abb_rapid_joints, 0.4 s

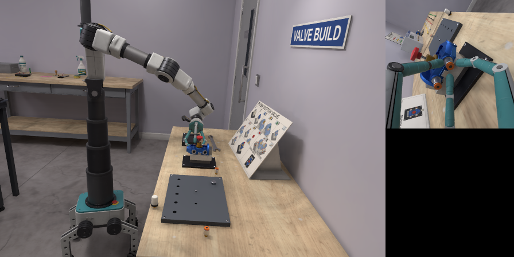R joints 72 22 -121 51 -124 111 146, 495 -447 952, -27 -92 -29, 8 28 -96, 25, tips 0 -19 199, 16 10 199, -16 10 199. Torso joints 538. Base. Camera 160 -1626 1431, 25 92 -31, 97 -24 6
MoveAbsJ [71.9,21.7,-120.5,51.4,-124.0,110.8,145.7], vmax, fine, tool0;
g_MoveTo 25.1;
Set_thumb [0.0,-18.7,199.1];
Set_index [16.3,10.0,199.3];
Set_middle [-16.4,9.7,199.4];
Set_torso [538.3];
Set_base [0.0,0.0,0.0];

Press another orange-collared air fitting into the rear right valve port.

MoveAbsJ [78.9,23.1,-121.3,59.8,-120.6,116.6,146.9], vmax, fine, tool0;
g_MoveTo 25.2;
Set_thumb [0.0,-18.8,199.0];
Set_index [16.3,9.9,199.2];
Set_middle [-16.5,9.9,199.3];
